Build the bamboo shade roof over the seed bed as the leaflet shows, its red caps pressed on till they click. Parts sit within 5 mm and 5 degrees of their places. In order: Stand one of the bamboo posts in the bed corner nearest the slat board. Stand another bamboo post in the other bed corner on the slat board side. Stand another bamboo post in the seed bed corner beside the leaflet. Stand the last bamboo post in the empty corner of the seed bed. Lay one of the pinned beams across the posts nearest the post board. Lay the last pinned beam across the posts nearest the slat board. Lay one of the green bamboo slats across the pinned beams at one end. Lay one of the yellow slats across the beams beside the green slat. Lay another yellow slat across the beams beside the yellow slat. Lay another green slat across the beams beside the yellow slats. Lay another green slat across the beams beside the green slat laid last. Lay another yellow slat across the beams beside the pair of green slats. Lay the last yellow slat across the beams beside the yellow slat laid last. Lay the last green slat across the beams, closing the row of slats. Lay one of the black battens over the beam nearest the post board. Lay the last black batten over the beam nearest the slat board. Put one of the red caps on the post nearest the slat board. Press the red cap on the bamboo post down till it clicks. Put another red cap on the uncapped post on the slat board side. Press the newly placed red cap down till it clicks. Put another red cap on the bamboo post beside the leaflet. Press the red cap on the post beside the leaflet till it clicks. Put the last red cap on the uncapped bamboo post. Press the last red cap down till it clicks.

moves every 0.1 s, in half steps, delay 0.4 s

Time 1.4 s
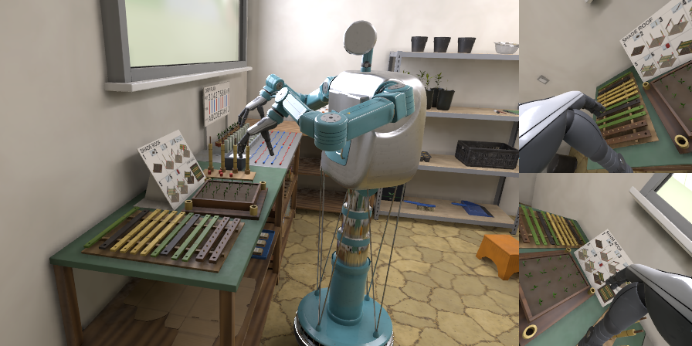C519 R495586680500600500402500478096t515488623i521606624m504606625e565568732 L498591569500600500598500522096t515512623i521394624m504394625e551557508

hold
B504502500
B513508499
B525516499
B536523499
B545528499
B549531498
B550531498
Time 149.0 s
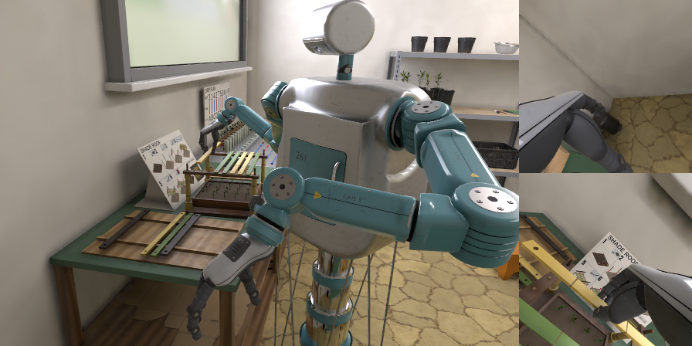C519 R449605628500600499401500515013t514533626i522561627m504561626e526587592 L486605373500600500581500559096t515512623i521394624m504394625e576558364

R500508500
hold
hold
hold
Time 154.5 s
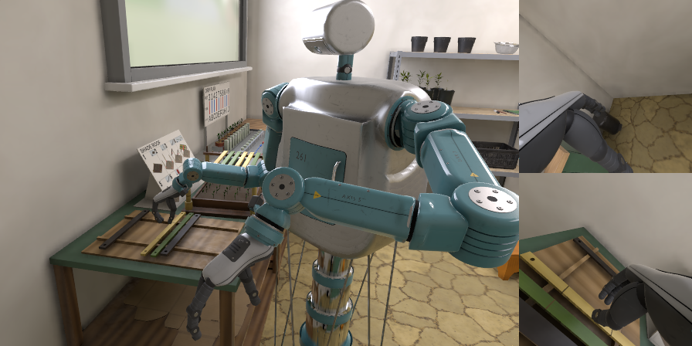C519 R417651549500600500402500520021t516529624i521564625m504565626e511609562 L486605373500600500581500559096t515512623i521394624m504394625e576558364

hold
hold
hold
hold
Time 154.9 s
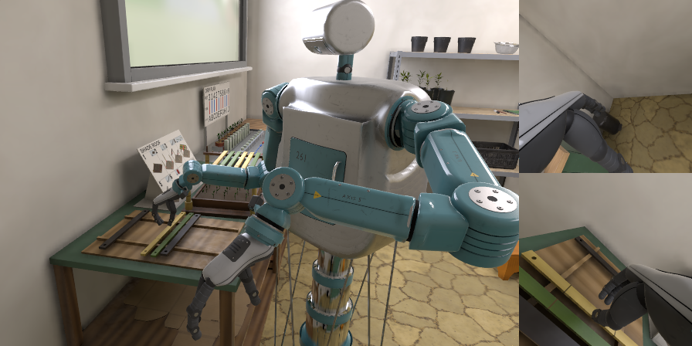C519 R417652549500600500402500520021t516529624i521564625m504565626e511609562 L486605373500600500581500559096t515512623i521394624m504394625e576558364

R500522500500502500500
R499540502501502498500
R500540500
R498526499
R498514499
R497506501
hold
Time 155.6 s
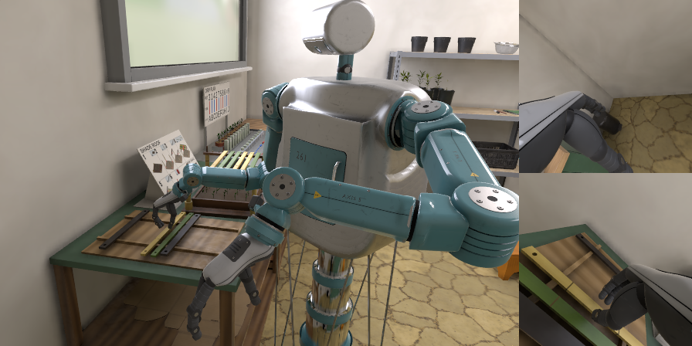C519 R417657549500600500402500521021t516529624i521564625m504565626e512610561 L486605373500600500581500559096t515512623i521394624m504394625e576558364

hold
hold
Rt500508500i501495500m500493498
hold
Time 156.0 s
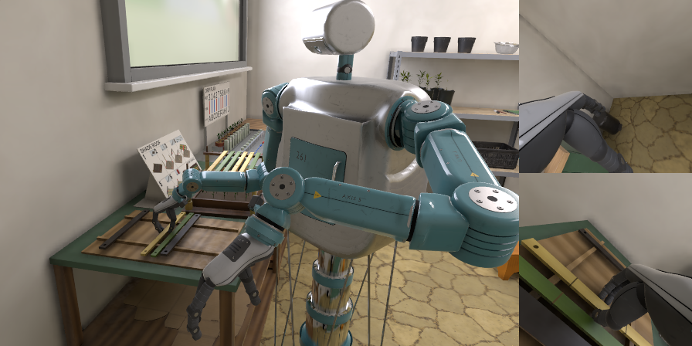C519 R417660549501600500402500521021t516529624i521564625m504565626e511610560 L486605373500600500581500559096t515512623i521394624m504394625e576558364

Rt500509500i501495500m500493499
Rt500511499i500495500m500493499
R500502500t500514497
Rt500516496i499495500
Rt499516496i499493499
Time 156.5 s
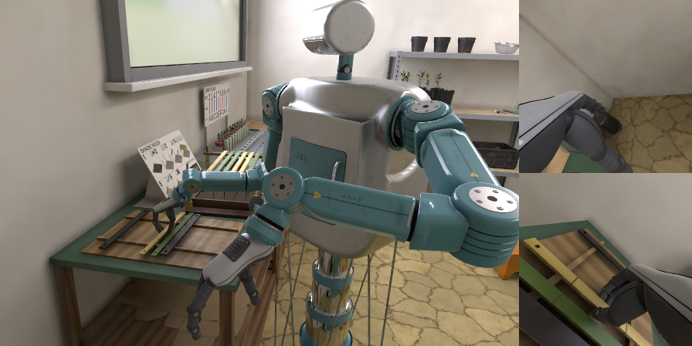C519 R416660549500600500402500521015t516532625i522562625m504561625e511610560 L486605373500600500581500559096t515512623i521394624m504394625e576558364

Rt498517495
Ri500493498
hold
hold
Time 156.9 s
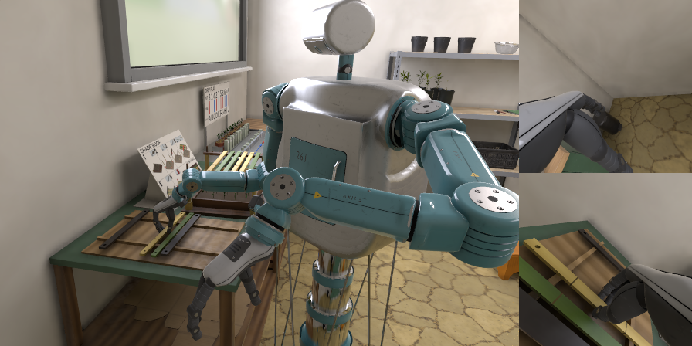C519 R416660549500600500402500521013t515533626i522561627m503561626e511610560 L486605373500600500581500559096t515512623i521394624m504394625e576558364

R499476502
R495448509
R481422533
R470410559
R462402577
R460402588
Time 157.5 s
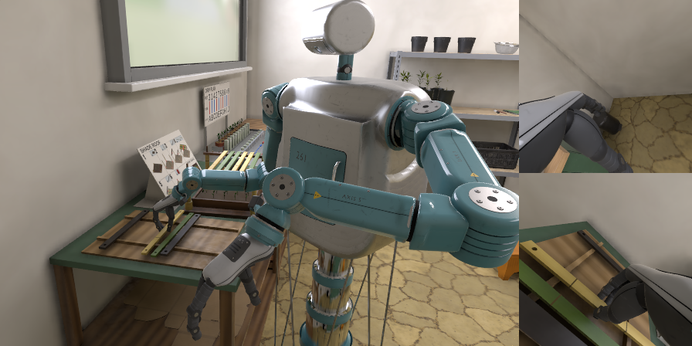C519 R416657549500600500402500521013t514533626i522561627m503562627e511610560 L486605373500600500581500559096t515512623i521394624m504394625e576558364

R464404593
R472404595
R485404598
R498406598
